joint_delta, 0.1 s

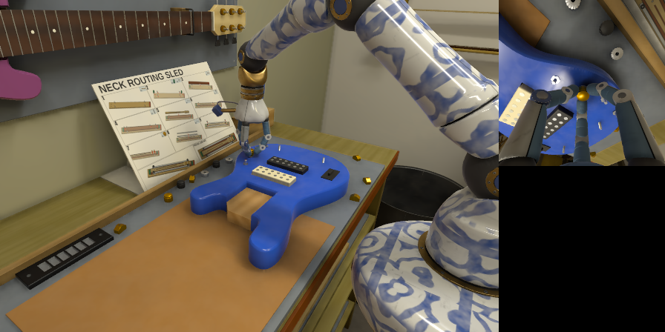R joints 4 46 -19 77 16 60 52, 598 -149 81, 0 0 -100, 21 -98 0, 16, tips 0 -14 146, 15 8 146, -14 8 146. Torso joints 591. Base. Camera 139 558 459, 49 -75 -45, -83 -56 3

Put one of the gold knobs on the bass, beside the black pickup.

R500502501501501496499485t500507496i490494495m510494494
